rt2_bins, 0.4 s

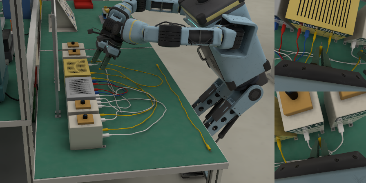R 673 -103 52, 42 -1 -91, -2 -100 0, 8. L 649 78 87, 42 2 -91, 1 -100 -1, 8. Base. Camera 872 1876 868, -20 -87 -45, -98 20 5

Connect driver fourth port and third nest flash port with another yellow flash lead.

0 129 128 127 129 128 129 255 128 128 128 128 128 127 255 128 128 128
